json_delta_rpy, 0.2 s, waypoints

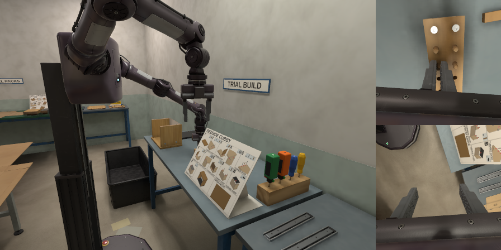R 447 -290 411, 0 0 -100, 100 0 0, 70. L 593 263 63, 0 0 -100, 100 0 0, 6. Base. Camera 301 -958 556, 16 96 -24, 99 -17 0

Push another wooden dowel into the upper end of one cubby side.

{"right": {"position": {"x": 0.0, "y": 0.1, "z": 0.0}}, "left": {"position": {"x": -0.2, "y": -0.3, "z": -0.2}, "grip": 0.00}, "base": {"forward": 0.0, "left": -0.1, "turn_left": 0.0}}
